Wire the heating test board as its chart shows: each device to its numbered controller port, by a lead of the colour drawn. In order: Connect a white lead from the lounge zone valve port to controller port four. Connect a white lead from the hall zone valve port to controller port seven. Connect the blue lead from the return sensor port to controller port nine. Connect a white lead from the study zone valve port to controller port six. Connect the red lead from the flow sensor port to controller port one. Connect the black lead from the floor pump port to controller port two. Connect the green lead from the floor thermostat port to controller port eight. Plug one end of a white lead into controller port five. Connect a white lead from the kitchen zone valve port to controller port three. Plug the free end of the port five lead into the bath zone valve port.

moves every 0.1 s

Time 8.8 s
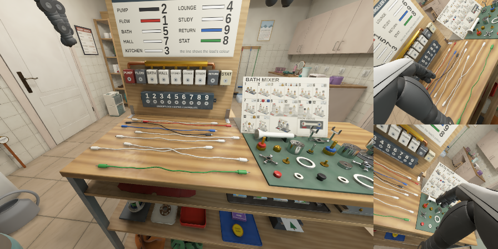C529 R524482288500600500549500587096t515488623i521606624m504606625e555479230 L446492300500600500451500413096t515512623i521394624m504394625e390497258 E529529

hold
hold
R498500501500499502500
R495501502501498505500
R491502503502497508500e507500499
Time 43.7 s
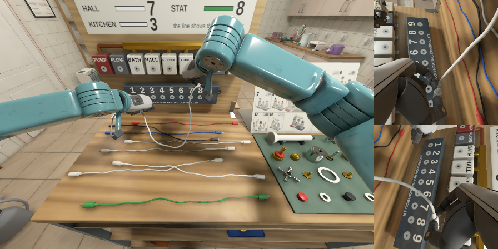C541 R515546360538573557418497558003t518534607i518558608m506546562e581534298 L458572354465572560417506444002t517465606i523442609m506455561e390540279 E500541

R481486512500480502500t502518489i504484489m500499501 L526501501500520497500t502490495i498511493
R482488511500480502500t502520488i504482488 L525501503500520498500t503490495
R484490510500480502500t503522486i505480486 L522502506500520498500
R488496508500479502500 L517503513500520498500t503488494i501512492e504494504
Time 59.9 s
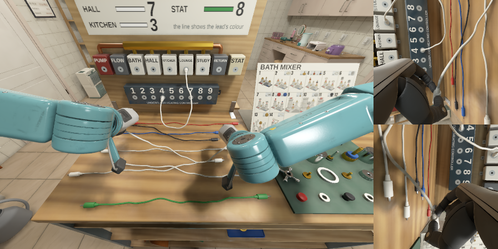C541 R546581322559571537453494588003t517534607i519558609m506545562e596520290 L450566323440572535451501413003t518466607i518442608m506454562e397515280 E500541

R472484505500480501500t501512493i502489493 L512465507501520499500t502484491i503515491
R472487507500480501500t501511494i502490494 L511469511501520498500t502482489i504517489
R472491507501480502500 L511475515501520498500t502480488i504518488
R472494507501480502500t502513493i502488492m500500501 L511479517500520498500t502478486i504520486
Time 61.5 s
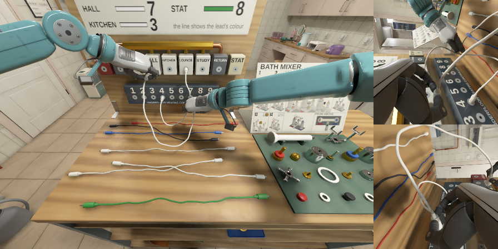C541 R510575360495574567401489504001t517536606i519557609m506545563e592513290 L468542363505574567400508498002t518466607i519442609m506455562e394520280 E500541

R493499545501493502500e436467505 L502502533501508500500
R494496539501496501500e448487506 L501501531501504500500
R496498526e471503507 L501501524
R498500516e488507505 L501500516
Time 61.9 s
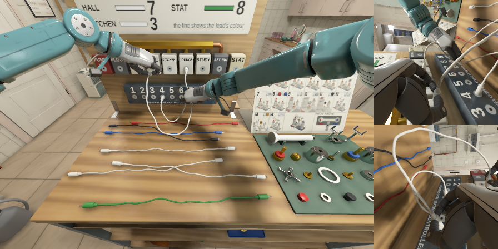C541 R508574374490574567401488499001t516536606i519557609m506545563e571505292 L469542374508574567400508503002t518466607i519442609m506455562e403523287 E500541

R499500507t504521487i504479485 Lt503479487
Rt503517490i503483488m500500499 L500499502500500500500t503483490i503517489m500499500
Rt502513493i502486491m500501498 Lt502487493i502513492m500499499
Rt503510495i502489494 Lt501490495i501510494
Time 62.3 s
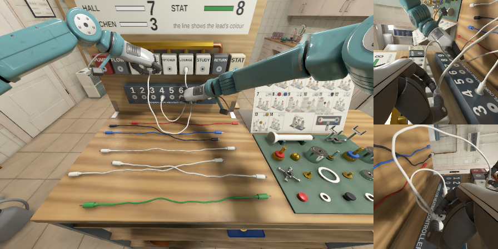C541 R507574375490574567401488499001t516535606i520557609m506546562e570507293 L469542376508574567400508503003t518466607i518442608m506454562e405524288 E500541

Rt502510495 Li502510494
Rm500499501 Lm500500501
hold
R500501499
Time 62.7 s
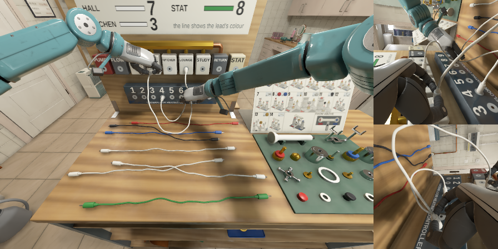C541 R507574375490574567401488499001t516535606i520557609m506545562e570507293 L469542376508574567400508503003t518466607i519442608m506454562e405524288 E500541

hold
hold
R500499502497501500500e497501501 L500500501
R500499504493502500500e495503502 L500500502
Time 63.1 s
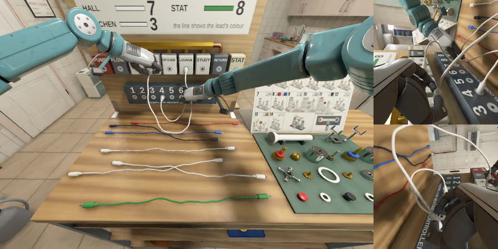C541 R507574375490575565401488500001t516535606i520557609m506545562e570507293 L469542376508574567400508503003t518466607i519442608m506454562e405523288 E500541

R500500506489504500500e492506504 L500499504
R501500508486505500500e489509505 L500499505
R501500507488504500500e488508504 L500500506
R501501506493503499500e491506503 L500501506
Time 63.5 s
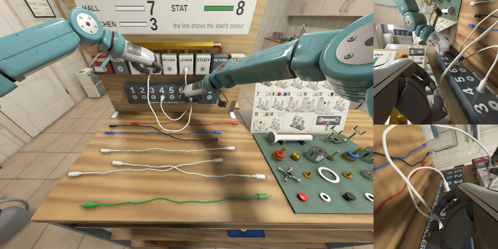C541 R508575377493585553401488507001t516535606i520558609m506545562e566510295 L469542378508574567400508503003t518466607i519442608m506454562e407524290 E500541

R501499505497502500500i500489493 L500499505
R501500505t502512494i500488492 L500500504
Rt503514493i501486491 L499501505m500501500
R502500506t504516491i504483489 Lt501489494i502511493
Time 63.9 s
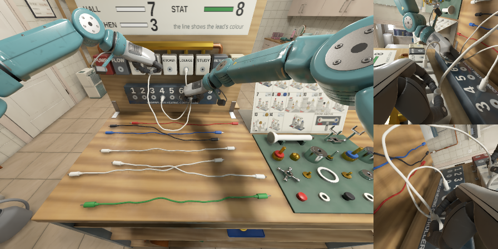C541 R508575379494586551401488508001t517535606i519558609m506545562e565512296 L469542380509574567400508504003t518466607i519442608m506455562e408524291 E500541

Rt503518490i504482488e503504502 Lt501487493i502513492
Rt503520488i503480486 L500501503t501484491i502515490
Rt503522487i504478484 Lt502482490i502517489
Lt502481488i502518487
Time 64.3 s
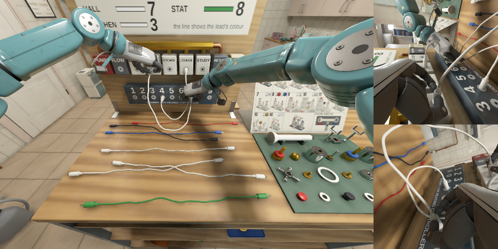C541 R508575379494586551401488508001t517535606i519558609m506545562e566513296 L469542380508574567400508504002t519466607i519442608m506455562e408524291 E500541

Lt502479487i503520486
Lt502478486
Li504520486
hold
